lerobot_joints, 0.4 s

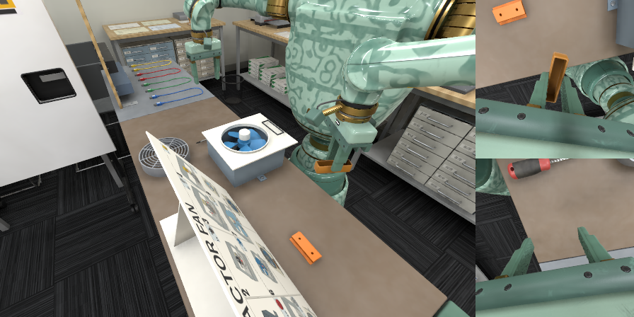R joints 108 91 -103 137 -126 107 -66, 313 -364 181, 0 1 -100, 98 -20 0, 72. L joints 112 44 -115 132 -117 86 22, 352 171 152, 0 1 -100, -63 -77 -1, 21. Torso joints 323. Base. Camera 759 293 491, -50 -55 -67, -74 68 -1
{"right_j1.pos": 107.7, "right_j2.pos": 90.5, "right_j3.pos": -102.9, "right_j4.pos": 136.9, "right_j5.pos": -125.5, "right_j6.pos": 106.5, "right_j7.pos": -65.9, "right_grip.pos": 65, "left_j1.pos": 112.2, "left_j2.pos": 44.2, "left_j3.pos": -115.4, "left_j4.pos": 132.3, "left_j5.pos": -117.3, "left_j6.pos": 85.9, "left_j7.pos": 22.0, "left_grip.pos": 19, "t1.pos": 322.6, "forward.pos": 0.0, "left.pos": 0.0, "turn_left.pos": 0.0}

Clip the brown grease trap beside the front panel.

{"right_j1.pos": 107.5, "right_j2.pos": 90.4, "right_j3.pos": -103.0, "right_j4.pos": 136.8, "right_j5.pos": -125.5, "right_j6.pos": 106.2, "right_j7.pos": -65.8, "right_grip.pos": 65, "left_j1.pos": 109.9, "left_j2.pos": 19.5, "left_j3.pos": -110.4, "left_j4.pos": 128.4, "left_j5.pos": -114.3, "left_j6.pos": 82.7, "left_j7.pos": 10.8, "left_grip.pos": 0, "t1.pos": 323.3, "forward.pos": -0.1, "left.pos": 0.0, "turn_left.pos": 0.0}
